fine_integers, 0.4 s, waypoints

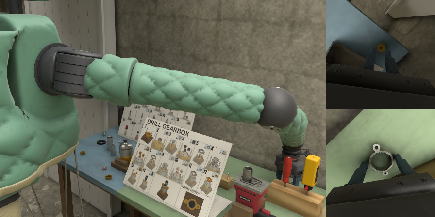R 770 -690 17, 0 0 -100, -46 -89 0, 73. L 912 313 49, 0 0 -100, 96 28 0, 25. Base. Camera -545 -954 762, 78 53 -32, 57 -82 1
77009,-68976,1727,-30494,7448,-7,7347,91213,31263,4948,-18794,-25141,-30,2452,0,0,0

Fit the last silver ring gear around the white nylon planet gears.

76957,-69254,1527,-30552,7359,-68,7347,91189,31281,5019,-18844,-25162,-2,2452,22,-35,0
